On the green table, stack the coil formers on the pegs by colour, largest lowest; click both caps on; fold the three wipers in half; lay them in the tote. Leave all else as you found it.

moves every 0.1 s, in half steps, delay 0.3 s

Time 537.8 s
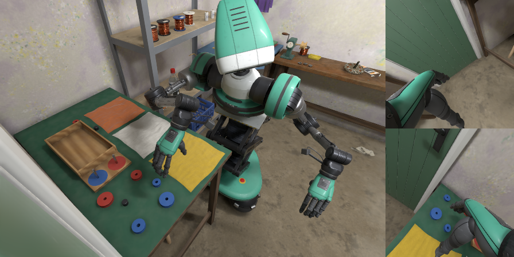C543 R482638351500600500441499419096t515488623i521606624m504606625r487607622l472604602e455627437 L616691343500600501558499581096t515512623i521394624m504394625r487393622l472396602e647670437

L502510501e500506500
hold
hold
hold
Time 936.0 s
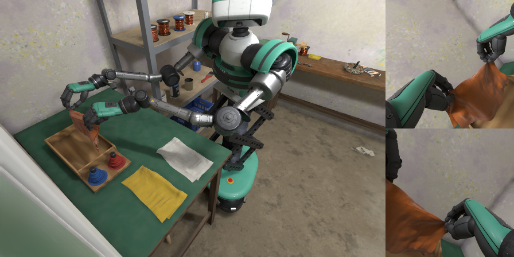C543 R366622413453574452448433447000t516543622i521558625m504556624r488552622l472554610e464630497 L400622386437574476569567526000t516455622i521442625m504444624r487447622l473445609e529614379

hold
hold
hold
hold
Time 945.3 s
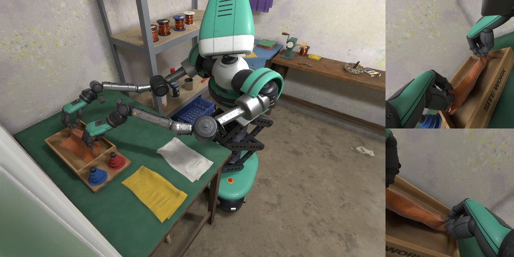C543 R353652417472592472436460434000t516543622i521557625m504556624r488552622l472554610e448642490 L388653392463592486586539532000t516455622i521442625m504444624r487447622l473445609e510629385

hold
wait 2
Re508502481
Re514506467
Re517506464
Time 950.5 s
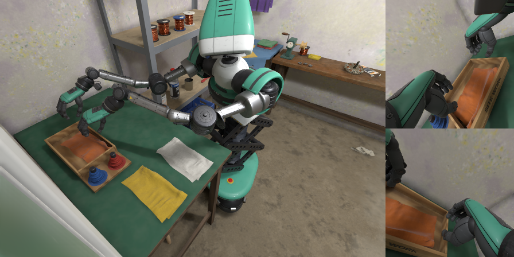C543 R356639420478595478433469432029t515525624i521569625m504569625r487570621l473571610e447636486 L391639396471595489589531533030t515476624i521431625m504430625r487430622l472428609e508618385

R557490490501498498500 L557490485
R563490490 L562490484501498498500
R563490490501498498500e508526519 L564492485503498497500
R563490490503496497500e503520521 L564492485503496497500
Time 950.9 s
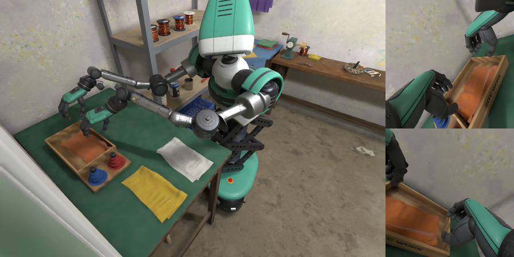C543 R361639419479595479434470431038t515520624i521574625m504574625r487574622l473576610e449640486 L396639394472595489589530534039t514480624i521426625m504426625r487426622l472424609e511619380

R562490491 L561490486
R552494491 L551494488500498497500
R538494492501498498500 L537494489
R518496497 L519498495
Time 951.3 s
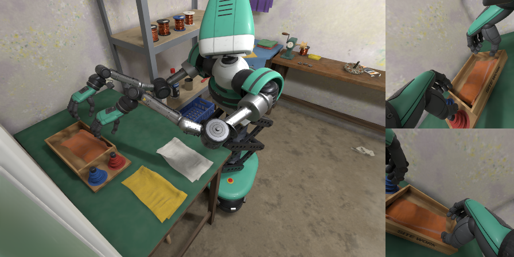C543 R373637417480596479435471430039t515520624i521574625m504574625r487575622l473576610e451646489 L408637391473596490589529536040t514480624i521426625m504426625r487425622l472424609e519622370

L507498498501500498500
hold
hold
R500500500 L500500500
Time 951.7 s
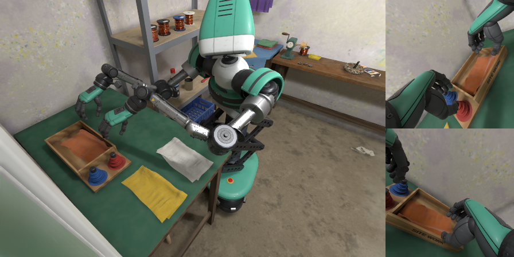C543 R382636416481596480435472429039t515520624i521574625m504574625r487575622l473576610e453649489 L417636389473596489589529537040t514480624i521426625m504426625r487425622l472424609e524624365

Le501490498
R500502500 L500502500
Re509488505 L500500500e506486505
R502504501e514482509 Le509484508
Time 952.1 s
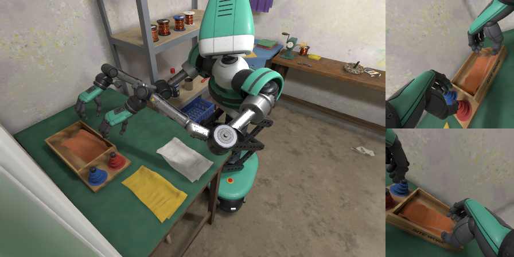C543 R382636416482596480435473429039t515520624i521574625m504574625r487575622l473576610e453649489 L417636389474596490589528537040t514480624i521426625m504426625r487425622l472424609e524624365

Re518474510 L502498501500500500500e512474510
Re518474510 Le512478510
Re518470510 Le514474511
Re520466511 Le513470513
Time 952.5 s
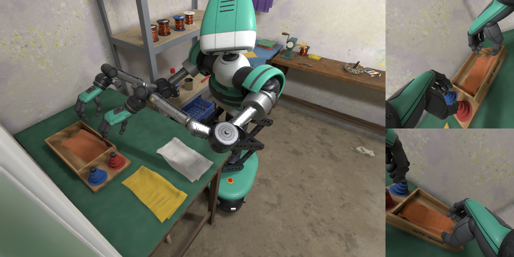C543 R381636416481596480435472429039t515520624i521574625m504574625r487575622l473576610e454646490 L416636389474596490589528537040t514480624i521426625m504425625r487425622l472424609e525621365

Re522464511 Le514468514
Re522460511 Le513466516
Re522460508 Le513466516
Re522460508 L500502500e513466516
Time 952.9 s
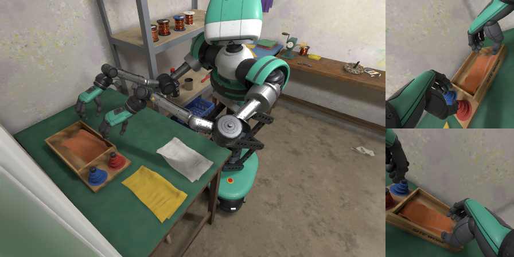C543 R381636416482596480435473429039t515520624i521574625m504574625r487575622l473576610e458640492 L417636389474596490589528537040t514480624i521426625m504425625r487425622l472424609e528615368

Re519458508 Le512466517
R502500501e519456508 Le512466517
Re518456507 Le509466518
Re515458504 L503500500e507468516
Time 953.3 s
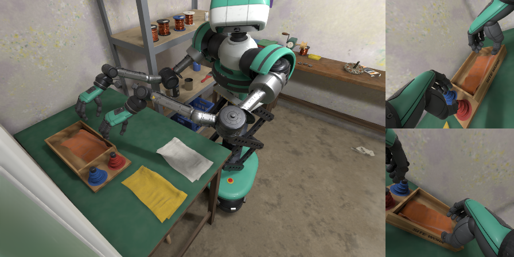C543 R381636416482596480435473429039t515520624i521574625m504574625r487575622l473576610e462632494 L417636389474596490589527537040t514480624i521426625m504425625r487425622l472424609e530608371

Re513464503 L500498500e507472514
R500500500e512468502 L500498500e505476512
R500498500e509472502 Le504480511
Re507476501 Le504482508
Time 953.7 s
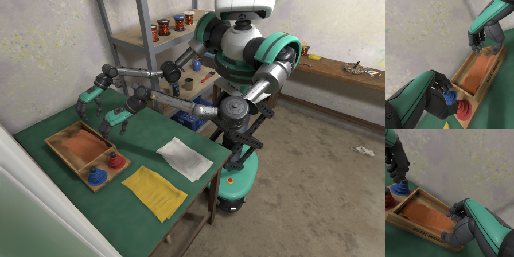C543 R382636416482596480435473429039t515520624i521574625m504574625r487575622l473576610e466623496 L417636389474596490589527537040t514480624i521426625m504425625r487425622l472424609e532601374

hold
Re503490500 L500496500e502492504
hold
hold
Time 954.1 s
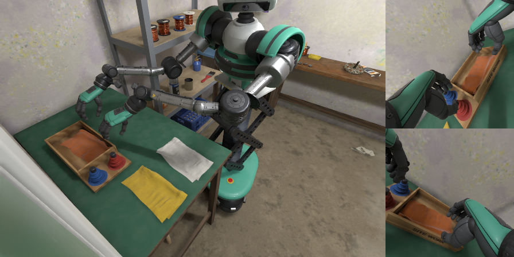C543 R382636416482596480435473429039t515520624i521574625m504574625r487575622l473576610e468617496 L417636389474596490589527537040t514480624i521426625m504425625r487425622l472424609e533597377

L502500501
hold
hold
R519500502501498498500e501508514 L518500500500498500500
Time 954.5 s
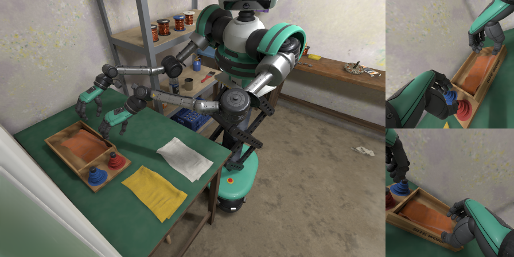C543 R382636416482596480435473429039t515520624i521574625m504574625r487575622l473576610e468616496 L417636389474596490589527537040t514480624i521426625m504425625r487425622l472424609e533596377

R540504502503496497500e504518529 L540506499501496498500
R567512501503494497500e518532535 L565514499501494496500
R585516500505494497500 L582516501502492494500
R594518502507492495500 L591520500504492493500
R594520502507492495500 L591520500504492493500
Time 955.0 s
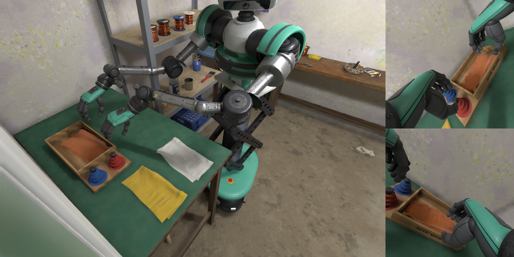C543 R385637416483597480436474428039t515520624i521574625m504574625r487575622l473576610e469618499 L420637389475596490588527538040t514480624i521426625m504425625r487425622l472424609e536597375

R592520501505492494500 L591520500504492493500
R594520502505492494500 L591520500504490493500e561506470
R594518502507492495500 L591522500504490493500e560502472
R594518502507492495500 L591520500504492493500
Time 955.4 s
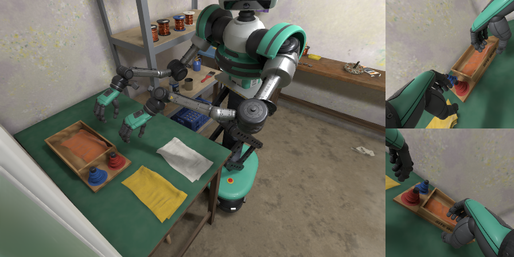C543 R403641416486598483439478424039t515520624i521574625m504574625r487575622l473576610e476626505 L438641389479597490587523543040t514480624i521426625m504425625r487425622l472424609e548600368

R594520500505492494500 L592522501505492491500
R594520500504492495500 L592520498504492493500
R593522494505492497500 L592522493504492493500
R593520488505492497500 L591522487502492494500
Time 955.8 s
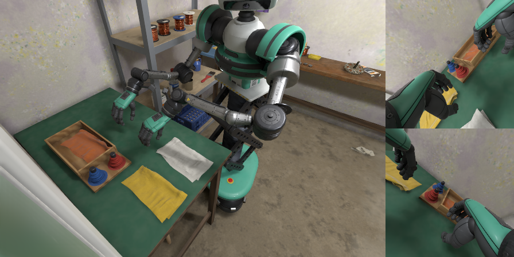C543 R423645417490599486442483420039t515520624i521574625m504574625r487575622l473576610e483633510 L456645388484598491585518549040t514480624i521426625m504425625r487425622l472424609e561601362

R592520483505492497500 L589522483502492494500
R591522481505492497500e521508509 L589522480502492494500e575478487
R591522481505494497500e508504512 L589522480504492495500e576472490
R589522483503494497500e514506509 L589522480504492495500e578470494
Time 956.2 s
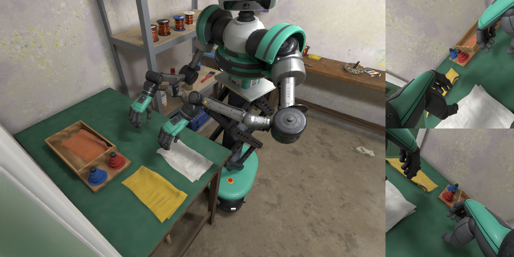C543 R442649416493599489446487417039t515520624i521574625m504574625r487575622l473576610e491637513 L475649387488599493583514555040t514480624i521426625m504425625r487425622l472424609e575601359

R592522483503492497500 L588522482504492495500e577468498
R589520483503492497500e520506498 L585520482501492496500
R574516486504494498500e500500500 L572516485501494496500
R553514489504496498500e496500499 L553514489503496497500
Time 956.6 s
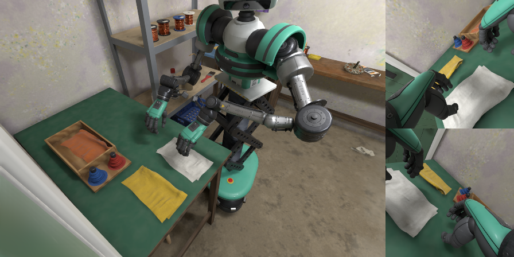C543 R460654412495600492450490414039t515520624i521574625m504574625r487575622l473576610e495639514 L493654383492599494580510560040t514480624i521426625m504425625r487425622l472424609e591597356

R528506495 L526506493
hold
L500500500
hold
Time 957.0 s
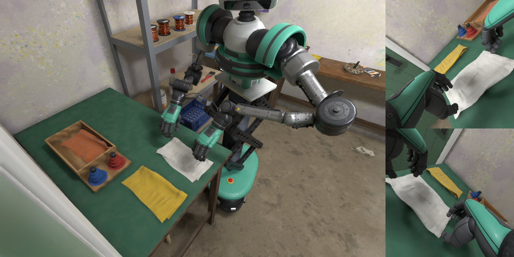C543 R476658409496600494454493412039t515520624i521574625m504574625r487575622l473576610e497640514 L508658379494600495577508563040t514480624i521426625m504425625r487425622l472424609e604590357

R500500500
R500506500 L502506501
R500516500 L502514501
R500526500501500498500 L500526503501500498500
R502532501 L500534503
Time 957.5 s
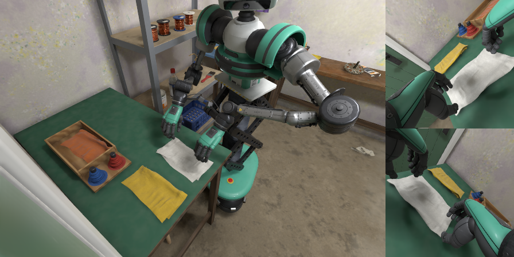C543 R477658409497600494454493411039t515520624i521574625m504574625r487575622l473576610e497640514 L509658379494600496577507563040t514480624i521426625m504425625r487425622l472424609e605589357

R502536501501500498500 L500538503503500497500
R500536503503500500500 L500536503
R500530503 L500528503
R500522500 L502520501
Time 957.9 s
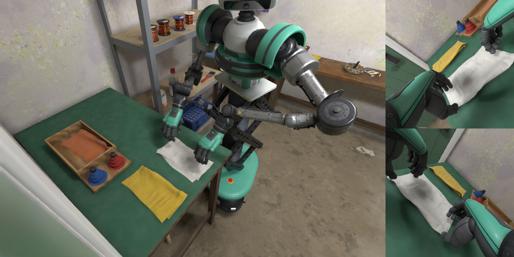C543 R477663409498600494454494411039t515520624i521574625m504574625r487575622l473576610e498640515 L509663380495600496577506563040t514480624i521426625m504425625r487425622l472424609e604591357

R500512500 L500512500
L500504500501500498500
hold
L500498500
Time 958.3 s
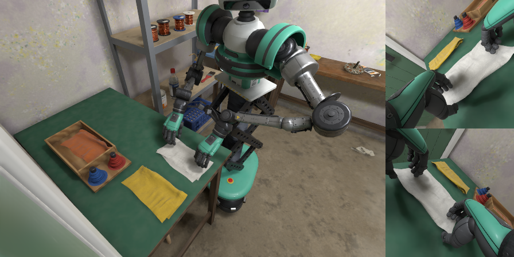C543 R477669409498600496454495411039t515520624i521574625m504574625r487575622l473576610e499641516 L510669380496600497577505563040t514480624i521426625m504425625r487425622l472424609e603594358

hold
R500504500 L500506500
R500510500 L500510500
R502512501 L500512500
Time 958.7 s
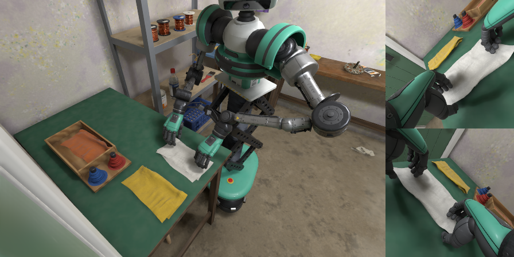C543 R477670409498600496454495411039t515520624i521574625m504574625r487575622l473576610e499641516 L510670380497600497577504564040t514480624i521426625m504425625r487425622l472424609e602594358

R502510501 L500508500
L500508500
Rt501499501 L500508500
Lt501501500
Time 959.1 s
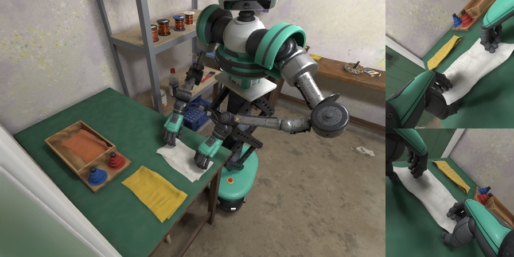C543 R477670409498600495454495411039t515520624i521574625m504574625r487575622l473576610e500641516 L510671380497600497577504563040t514480624i521426625m504425625r487425622l472424609e602595358

R499508502 L501506498
Lt502501501
R500508500t501498500
Lt502502501
R500506500t501501500i500498500m500498500r500498500l500499500 Lt501499500i500502500m500503500r500502500l500502500
Rt501504500m500499500r500494500l500494500 L501506498497500500500t501497500i500501500m500501500r500505500l500505500
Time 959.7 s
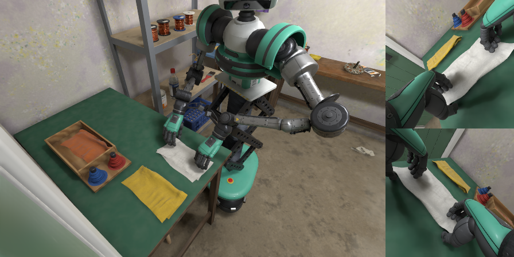C543 R477670409498600496454495411039t515520624i521574625m504574625r487575622l473576610e499641516 L510671380497600498577504563040t514480624i521426625m504425625r487425622l472424609e602595358

R500506500497500500500t501511498i500495499m500498499 L500506497496500502500t501491499i500504500m500502500r500505500
Rt502517497i500492499m500496499r500496500 Lt502485497i500507499m500503499r500504500l500503500
R498506499496500502500 L498506496497498503500t502484497i500507499l500502500
Rt501514496i499493498m500495499r500497500l500498500 L498504496496498505500t502483496i500507499m500505499r500503500l500503500
R498504499t501511497i499493498m500494499r500496500l500496500 L498502499t501487497i500507499m500505500r500503500l500504500
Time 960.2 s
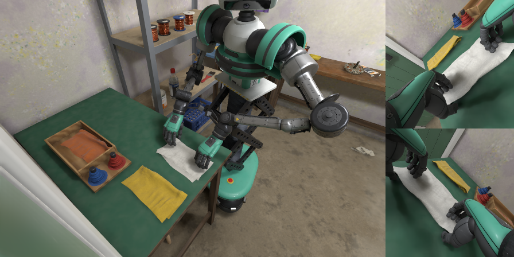C543 R477670409498600495454495411036t514521624i521571625m504573625r487570622l473571610e500641516 L510671380497600497577505563037t514479624i521427625m504427625r487429622l472428609e602595358

R500506500499502502500i500494499r500496500l500496500 L500502500497500503500t500491498i500506499m500505500r500504500l500504500
R502506501496500502500i500496499m500496500r500497500l500496500 L500504500t500493498i500506498m500505499r500504500l500504500
R500506503t500503499i500496499m500496500r500497500l500497500 L500504500499500502500t500494498i500505499m500505499r500504500l500504500
R500506503500500500500t500503499i500495499m500496500r500497500l500497500 L500504500t500496499r500504500l501504500
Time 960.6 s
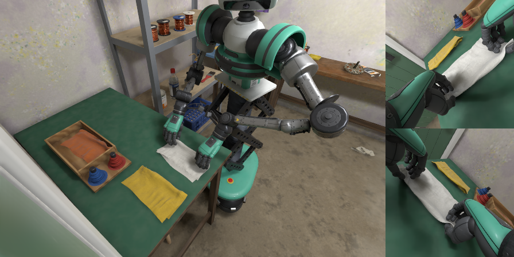C543 R477671409497600493454493411009t517541620i520562623m504567624r487566622l473569610e500641517 L509672380495600495577507564011t517461621i521436624m504433624r487433622l472431609e602596358

L500504500t500498500
Rt500502500i500496500r500498500l500498500 Lt500500501i500502500m500502500r500502500l500502500
Rt499500501i500497500 Lt499503502i500500501m500501501r500502500l500502500
Rt499498501i500498500m500498500r500498500l500498500 Lt499505502i500499501
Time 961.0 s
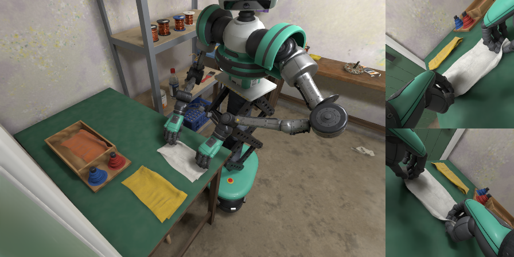C543 R477671409496600491454490412003t517544619i521560623m504564623r487562622l473564610e500641518 L509672380493600494577509564002t517456620i521441623m504437624r487438622l472436609e602596359

Rt499496502i500499500m500498501 Lt499506502r500502500l500502500
Rt499495502i500500501m500499501r500498500l500498500 Lt499505502r500502500
Rt499494502i500501501 Lt499506502i500498501
Ll500501500
Rt500501500i500498500m500498500r500499500l500499500 Lt500501500i500500501m500501500r500501500
R502506501t501507498i500495498m500496499 L502504501t500497499i500502499m500503499
Rt501509497i500494498 Lt500496499i500502499m500503500
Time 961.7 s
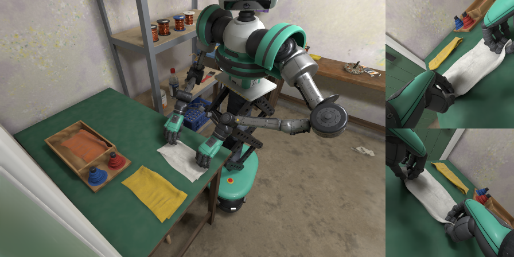C543 R477671409496600491454490412007t516539622i521559625m504563625r487558622l472560610e500641518 L509672380493600494577509564004t516459622i521441624m504438624r487442622l472440609e602596359

Rt500508497m500496499r500499500l500499500 Li500503499
Rm500496499 Lt501493498i500505499m500503500
Lt501492497m500503499r500501500l500501500
Rt500506498i500494498 Li499506498
Rm500497500 Lt501492497m500503499r500501500l500502500
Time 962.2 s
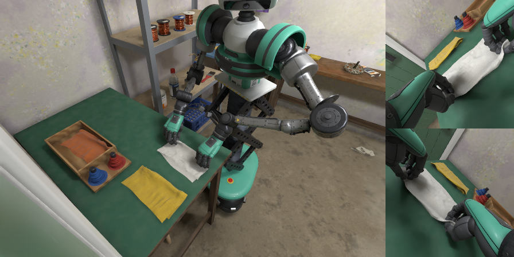C543 R477671409496600491454490412002t516543621i521558624m504561624r487557622l472559610e500641518 L509672380493600494577509564002t516458622i521442624m504440624r487443622l472441609e602596359

Rt500507498r500499500 Lr500501500
Rl500499500
Rm500497499 Li500507498
Ri499493498m500496499r500499500 Lr500501500
Rt500507497l500499500 Lt501492497
Lm500502499
R500506503
hold
Ri500492498 Lm500502500
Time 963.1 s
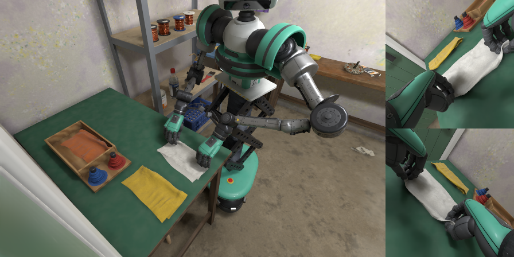C543 R477671409496600491454490412000t516543621i521558625m504559624r488555622l472557610e500641518 L509672380493600494577509564000t516456621i521442624m504443624r487445622l472443609e602596359

R499502502t501508497 L500500500
R497496500r500499500 L498494499
R494486498m500496499l500499500 L495484496500500500500r500501500l500501500
R492476494 L495476493t501492497i500507498
R491470492t501509497r500499500 L494472495499500502500
R492470494i499492497 L494470495
R491472492499500502500 L489470494499502502500t501492497i499507498m500502500r500501500
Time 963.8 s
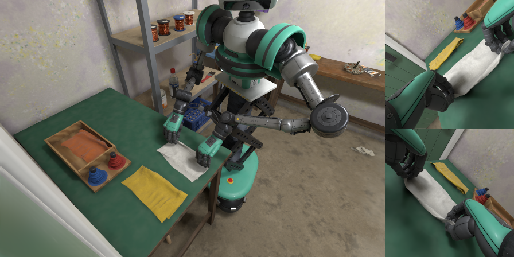C543 R476669408496600492454491412000t516543622i521558625m504557624r488554622l472556610e500641517 L509670379493600494577509564000t516456621i521442624m504444624r487446622l472444609e602596358

R488474490i500491497m501497499l500499500 L489472491499502502500l500501500
R486476489497502500500t501509496 L489474491t501491497i499508497m500502499
R486476489497502500500 L488474490499500502500r500501500
R486476489r500499500 L488474490497500503500
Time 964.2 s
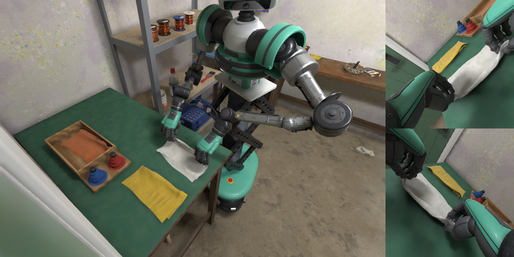C543 R474663407495600492454490412000t516544622i520558625m504557624r488553622l472556610e498640515 L507664378492599493577510563000t516456622i521443625m504445624r487446622l472444609e603594358

R483476489497500503500e476490491 L486476491l500501500
R483476489e469488493 L486476491497502503500
R483476489496502502500e469486493 L485474490
R486476489e478488489 L486476489
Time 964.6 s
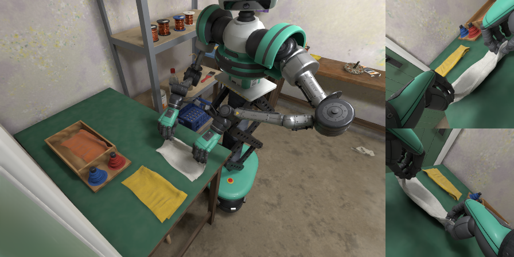C543 R471659404495599490453489412000t517543622i522558625m504556624r488553622l472555610e496639512 L505659376491599492577512563000t515455622i521443625m504445624r487447622l472445609e603592357

R486476489497502500500 L488476490499500502500
R488480490497500500500 L489480491497500503500
R491484492 L491482492
R494490495 L494490495
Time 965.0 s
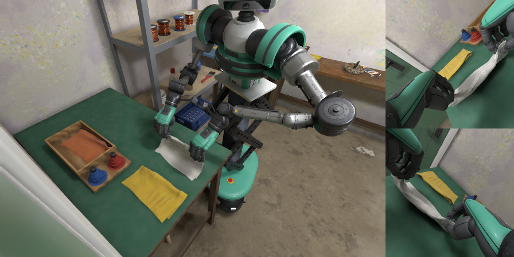C543 R468654402494599488453487413000t517543622i522558625m504556624r488552622l472555610e491637510 L502654374490599491577513562000t515455622i521443625m504445624r487448622l472446609e602591357

hold
hold
hold
hold
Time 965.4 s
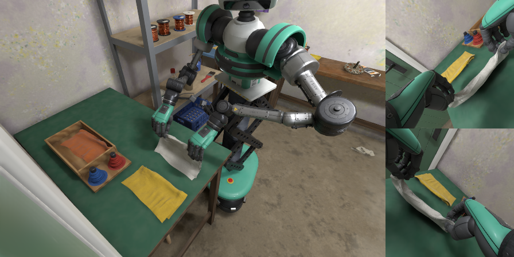C543 R466651400494599487453486413000t517543622i522558625m504556624r488552622l472555610e489636508 L500651372488599490577515562000t515455622i521443625m504445624r487448622l472446609e602590356

hold
L500500503
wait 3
R494492498499502502500 L494492498499502502500
R487482494495502503500 L487482494496502505500
R478470489493502505500 L478468492495502506500
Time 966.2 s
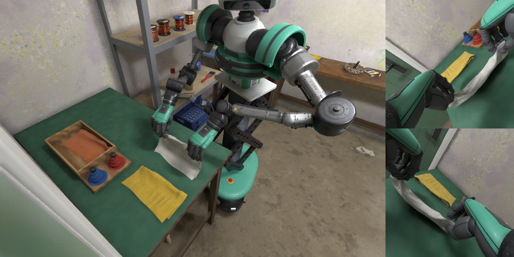C543 R466651400494599487453486413000t517543622i522558625m504556624r488552622l472555610e489636508 L500651373488599490577515562000t515455622i521443625m504445624r487448622l472446609e602590356

R470462486492502506500 L472460490494502508500
R466456485491502505500 L468454489494504508500
R466456485491502505500 L469456490494504508500
R467456486491504505500e474484491 L468454492495504509500
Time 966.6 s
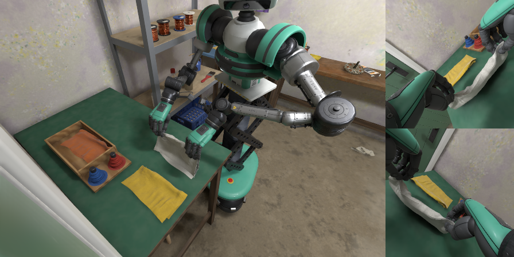C543 R463647399491598484452482414000t517543622i522558625m504556624r488552622l472555610e488635507 L497647371485598488578519560000t515455622i521443625m504445624r487448622l472446609e601590356

R468460489491504505500e474484494 L467458493495502509500
R460470501491504505500e479488506 L462468502494504508500
R453476513492506506500 L454476514494504508500e461510497
R451482522492506506500 L452482520494506508500
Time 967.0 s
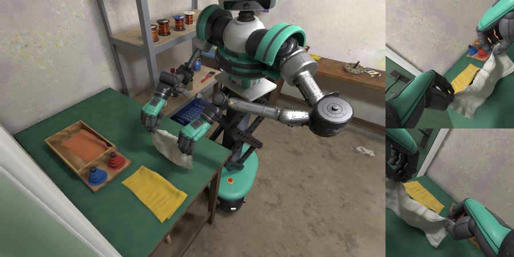C543 R456638396487597478451474417000t517543622i522558625m504556624r488552622l472555610e485633504 L490638369479597485578526557000t516455622i521443625m504445624r487448622l472446609e598590355

R451482522492506506500 L449482520495506509500
R451484522491506505500 L452484520495506509500
R451482522491506505500 L452482520495506509500
R451484522493506505500 L452482520494506508500
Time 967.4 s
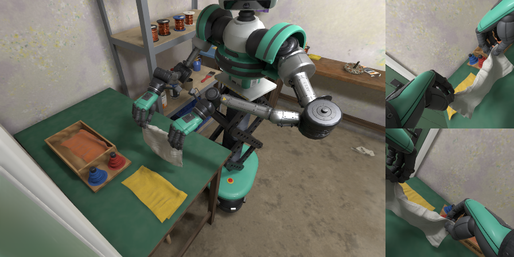C543 R447633398482595473449467420000t517543622i522558625m504556624r488552622l472555610e481631507 L480633372474595482578532553000t516455622i521443625m504445624r487448622l472446609e591592355

R451484522493506505500 L451484522494506508500
R451486522493506505500 L451486522494506508500
R451490525493506505500 L451490522496506507500
R451492525493506505500 L451492525498506506500e455508507
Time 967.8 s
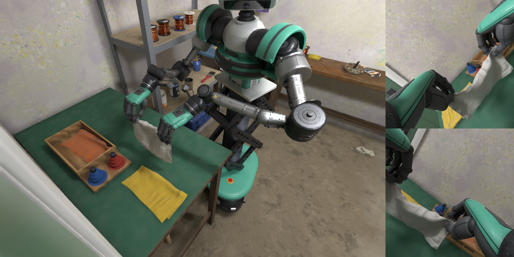C543 R436630402478592469447461424000t517543622i522558625m504556624r488552622l472555610e479630511 L470629376467592479578539549000t516455622i521443625m504445624r487448622l472446609e582595356

R450492526495506503500 L451492525498506506500e455506507
R450492526496506505500 L451492525496506507500e457508511
R450490523496506505500 L450492523496506507500
R451492525495506503500 L451492525498506506500
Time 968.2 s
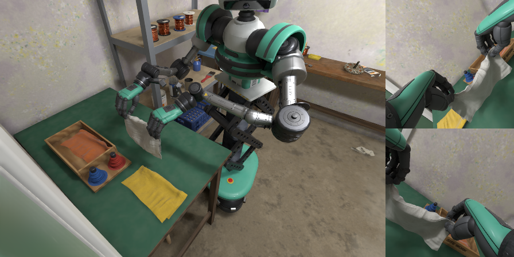C543 R426628407473590465446456428000t517543622i522558625m504556624r488552622l472555610e478629515 L460628381463590478578543545000t516455622i521443625m504445624r487448622l472446609e573598358

R451494525493504505500 L451494525498508506500
R450494526495504506500 L451494525496508507500
R451494525496506505500 L452494523495506506500
R461494519495506503500 L461494519496504505500
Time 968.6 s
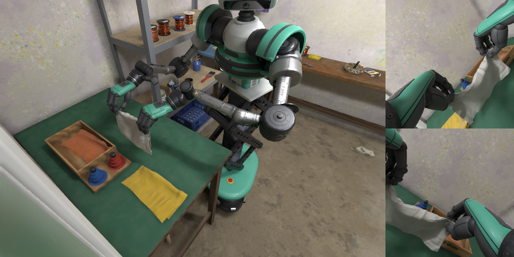C543 R416626412470588463444453432000t516543622i522558625m504556624r488552622l472555610e476628518 L450626386458588479578547540000t516455622i521443625m504445624r487448622l472446609e564600360

R472496515 L471494513499504504500
R485496509499502502500 L486496507
hold
L500500500500500500500
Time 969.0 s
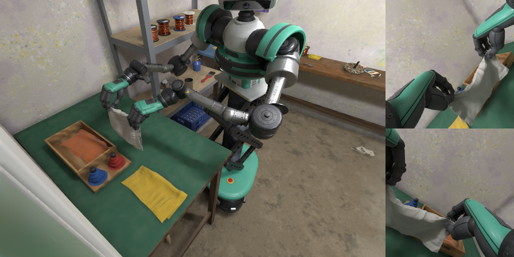C543 R406625416466586461443449436000t516543622i522558625m504556624r488552622l472555610e474626521 L440625390454586478578551536000t516455622i521443625m504445624r487448622l472446609e556602364

L501500498
hold
R502500501
hold
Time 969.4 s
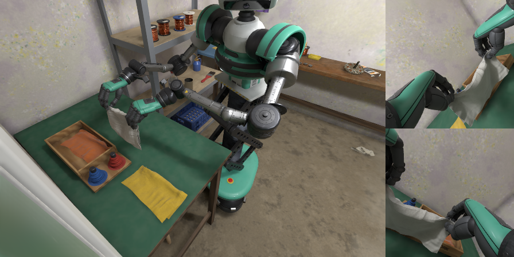C543 R405625417465586462443448436000t516543622i522558625m504556624r488552622l472555610e474626521 L439625391453586479578552535000t516455622i521443625m504445624r487448622l472446609e555602365

L501498498
hold
R500500500
hold
hold
